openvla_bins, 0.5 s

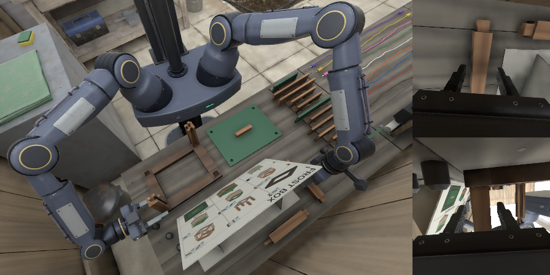R -161 242 694, 83 -37 41, -54 -72 43, 56. L 375 153 709, -8 54 84, -85 40 -34, 55. Base. Camera 777, -9 -46 -88

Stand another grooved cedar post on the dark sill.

128 128 128 128 128 128 130 130 135 143 128 128 128 128 128 128 128
